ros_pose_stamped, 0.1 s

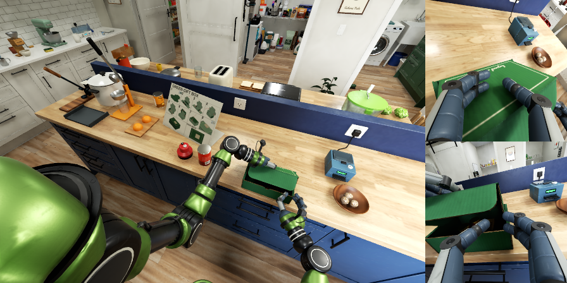R 571 -117 1027, 98 12 -13, 11 -99 -11, 22, tips 0 -20 145, 12 19 146, -12 19 147. L 681 4 1065, 55 -53 -64, -47 -84 28, 22, tips 0 20 145, 12 -19 147, -12 -19 147. Base. Head 25 45. Camera 107 34 1718, 64 30 -71, 42 -91 0
right_pose: {position: {x: 0.5711, y: -0.1172, z: 1.0269}, orientation: {x: -0.750, y: -0.005, z: -0.657, w: 0.078}}
right_gripper: {position: 0.0217}
right_thumb: {thumb_x: 0.0000, thumb_y: -0.0195, thumb_z: 0.1451}
right_index: {index_x: 0.0115, index_y: 0.0194, index_z: 0.1464}
right_middle: {middle_x: -0.0115, middle_y: 0.0192, middle_z: 0.1466}
left_pose: {position: {x: 0.6808, y: 0.0043, z: 1.0655}, orientation: {x: 0.890, y: -0.171, z: 0.355, w: 0.228}}
left_gripper: {position: 0.0215}
left_thumb: {thumb_x: 0.0000, thumb_y: 0.0197, thumb_z: 0.1454}
left_index: {index_x: 0.0115, index_y: -0.0186, index_z: 0.1468}
left_middle: {middle_x: -0.0115, middle_y: -0.0193, middle_z: 0.1465}
base: {forward: 0.0000, left: 0.0000, turn_left: 0.000}
head: {pan: 0.436, tilt: 0.784}

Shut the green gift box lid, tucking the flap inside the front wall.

right_pose: {position: {x: 0.5633, y: -0.0893, z: 1.0561}, orientation: {x: -0.779, y: -0.042, z: -0.621, w: 0.074}}
right_gripper: {position: 0.0216}
right_thumb: {thumb_x: 0.0000, thumb_y: -0.0192, thumb_z: 0.1447}
right_index: {index_x: 0.0115, index_y: 0.0191, index_z: 0.1466}
right_middle: {middle_x: -0.0115, middle_y: 0.0194, middle_z: 0.1465}
left_pose: {position: {x: 0.6805, y: 0.0043, z: 1.0643}, orientation: {x: 0.891, y: -0.170, z: 0.354, w: 0.229}}
left_gripper: {position: 0.0216}
left_thumb: {thumb_x: 0.0000, thumb_y: 0.0199, thumb_z: 0.1455}
left_index: {index_x: 0.0115, index_y: -0.0185, index_z: 0.1469}
left_middle: {middle_x: -0.0115, middle_y: -0.0191, middle_z: 0.1471}
base: {forward: -0.0001, left: 0.0000, turn_left: 0.000}
head: {pan: 0.434, tilt: 0.785}
